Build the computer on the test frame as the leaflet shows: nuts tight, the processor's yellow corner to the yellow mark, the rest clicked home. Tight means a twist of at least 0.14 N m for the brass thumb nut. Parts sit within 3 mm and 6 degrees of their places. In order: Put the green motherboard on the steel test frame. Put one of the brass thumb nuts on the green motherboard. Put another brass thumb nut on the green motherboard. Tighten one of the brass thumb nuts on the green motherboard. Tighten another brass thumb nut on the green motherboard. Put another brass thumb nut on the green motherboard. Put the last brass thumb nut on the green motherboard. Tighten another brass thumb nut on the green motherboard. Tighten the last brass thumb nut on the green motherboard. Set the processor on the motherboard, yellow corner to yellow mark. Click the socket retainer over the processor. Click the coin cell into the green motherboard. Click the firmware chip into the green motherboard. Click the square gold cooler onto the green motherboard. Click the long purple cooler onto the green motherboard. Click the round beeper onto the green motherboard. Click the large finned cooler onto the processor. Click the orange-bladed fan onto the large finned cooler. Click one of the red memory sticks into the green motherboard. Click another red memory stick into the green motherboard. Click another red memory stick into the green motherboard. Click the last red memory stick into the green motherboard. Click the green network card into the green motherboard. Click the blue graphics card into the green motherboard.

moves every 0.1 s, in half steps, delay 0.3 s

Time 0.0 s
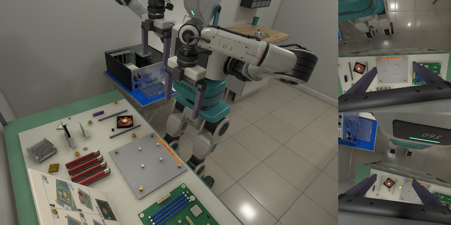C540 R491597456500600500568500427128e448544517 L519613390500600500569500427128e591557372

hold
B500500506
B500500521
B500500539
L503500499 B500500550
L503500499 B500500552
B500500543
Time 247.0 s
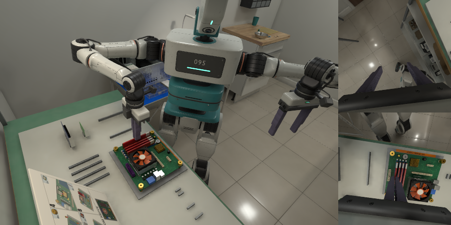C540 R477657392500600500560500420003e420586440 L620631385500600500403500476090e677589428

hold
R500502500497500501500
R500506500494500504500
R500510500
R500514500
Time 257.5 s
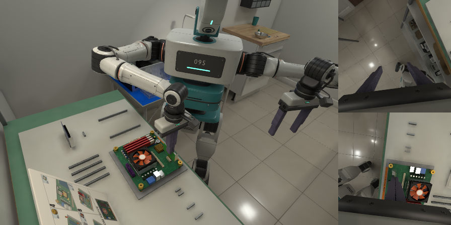C540 R512656374500600500420500440000e448581413 L620631385500600500403500476090e677590428

R498502499
R496506499502502501500
R498508499
R501510498
R500510500
R500510500
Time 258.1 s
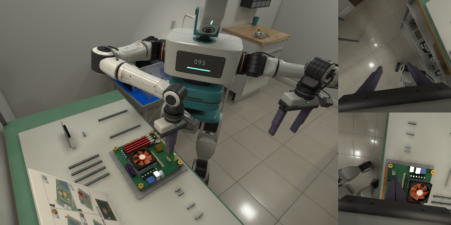C540 R512656374500600500420500440000e448582413 L621631385500600500403500476090e677590428

hold
hold
hold
R499510502
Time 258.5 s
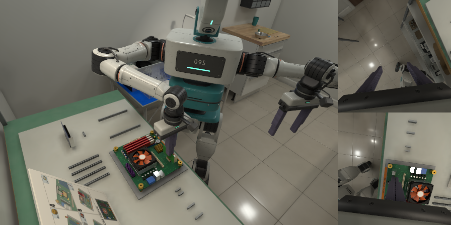C540 R512659374500600500420500440000e448583413 L621631385500600500403500476090e677590428

R499518502
R499526502
R499534504
hold
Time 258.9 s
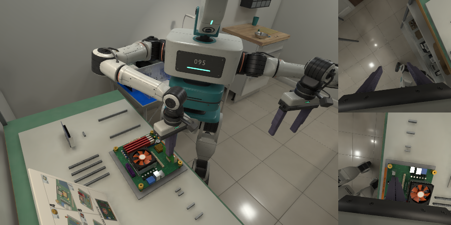C540 R512659374500600499420500440000e448583413 L621631386500600500403500476090e677590428

hold
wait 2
R497540503
R497544503
R497548503
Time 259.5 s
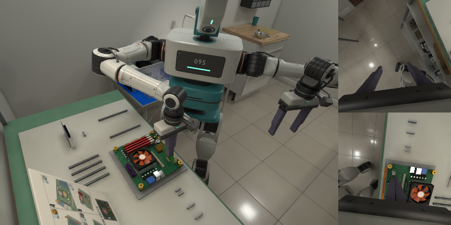C540 R512659374500600499420500440000e448583413 L621631386500600499403500476090e677590428

R497550503
hold
hold
hold
R499526504
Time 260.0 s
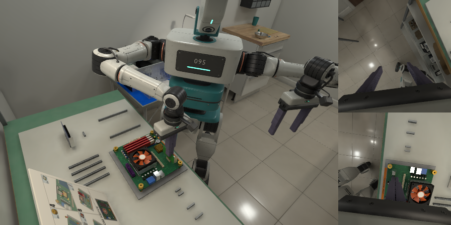C540 R512659374500600499420499440000e448584413 L621631386500600499403500476090e677590428

R499506502
R499500502
R499500502502500501510
R499500502502500501508
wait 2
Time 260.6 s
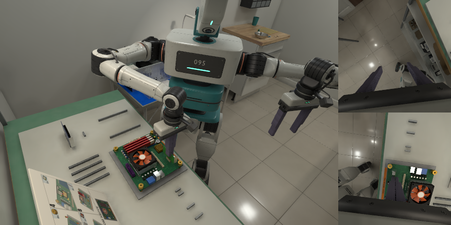C540 R512659374501600500420500440000e448584413 L621631385500600500403500476090e677590428

hold
hold
hold
hold
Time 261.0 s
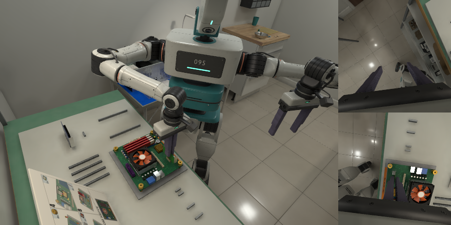C540 R512659374500600500420500440006e448583413 L621631385500600500403500476090e677590428

R501476498
R496452500
R464458509
R429476516500500500515
R407486521
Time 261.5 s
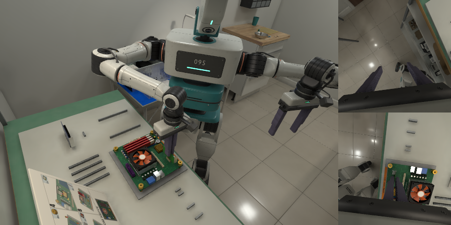C540 R512655374500600500420500440006e447581413 L620631385500600500403500476090e677590428

R398490523e430494560
R395494525499498502500
R395496525
R395498525501500503500
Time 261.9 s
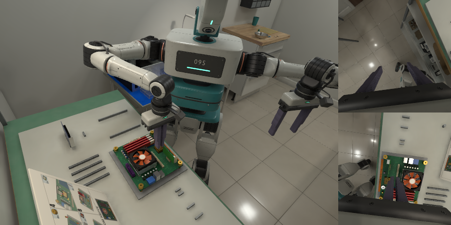C540 R496650378501600500420500440021e433580424 L620631385500600500403500476090e677590428

R393498524
R396498523
R395498525
R393498524e466508573
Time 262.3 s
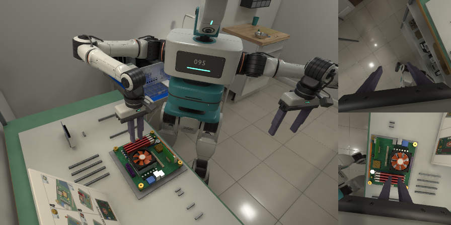C540 R476649382500600499420500440021e423581436 L620631385500600500403500476090e677590428

R393500524e472508569
R396500523e478508565
R396502523501500503500
R396502523
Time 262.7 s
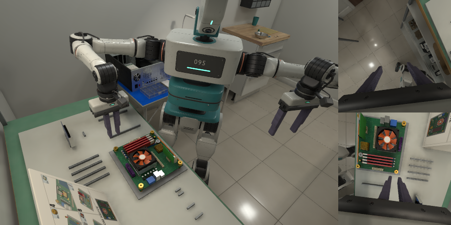C540 R452648388500600500420500440021e414584452 L620631385500600500403500476090e677590428

R393502524499500502500
R393504524
R396504523
R403508521
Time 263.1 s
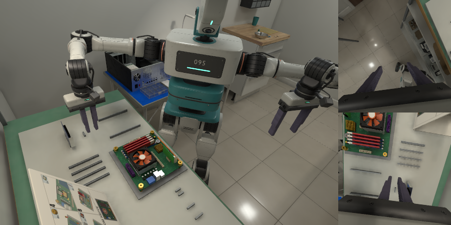C540 R426649393499600500420499440021e409587468 L621631385500600500403500476090e677590428

R417512518
R452518511
R484522502
R498516499
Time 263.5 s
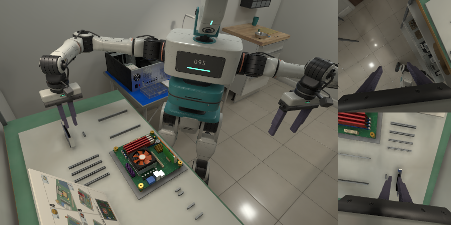C540 R407650398500600500420499440021e408589473 L621631385500600500403500476090e677590428

hold
R502502501499500502500
hold
R501500498
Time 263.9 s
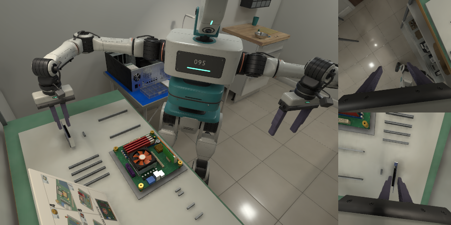C540 R400653399499600500420499440021e408590474 L621631385500600500403500476090e677590428

hold
hold
hold
R501508503501500498500
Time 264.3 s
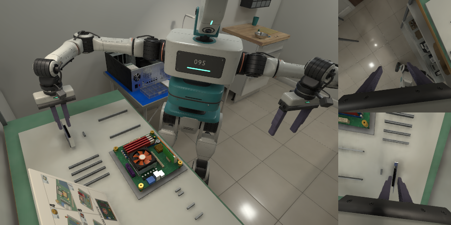C540 R400654399498600499420498440021e408590475 L621631385500600500403500476090e677590428

R501518503501502496500
R501526503
R500528500
R500530500
R500530500
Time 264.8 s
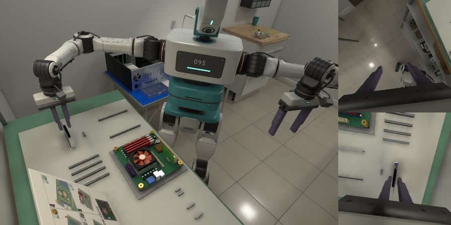C540 R401656400500600500420500440021e408591474 L621631385500600500403500476090e677590428

R500532500
R500528500
R500518500
R500510500
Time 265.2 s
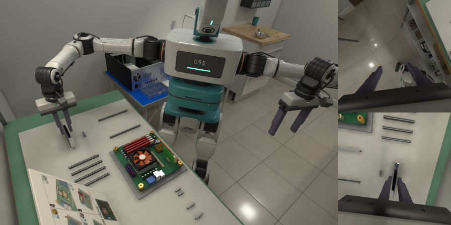C540 R401663400500600500420500440021e408592474 L621631385500600500403500476090e677590428

hold
hold
R500498500500500500479
hold
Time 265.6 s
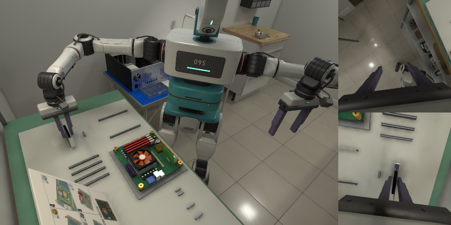C540 R401666400500600500420500440021e408593474 L621631385500600500403500476090e677590428

hold
hold
hold
hold
R502492501
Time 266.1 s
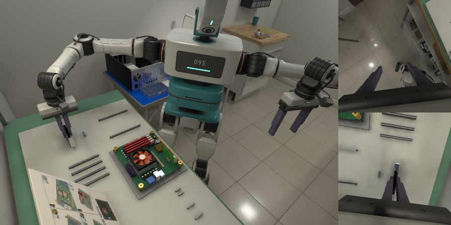C540 R400666400500600500420500440010e408593474 L620631385500600500403500476090e677590428

R502482501e502490501
R502466501
R507456499
R533460492
R565470483
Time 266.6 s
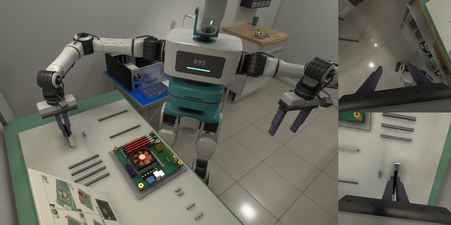C540 R401663400500600500420500440010e408591475 L620631385500600500403500476090e677590428

R585472476
R594472475
R596472476
R598472477e508482458
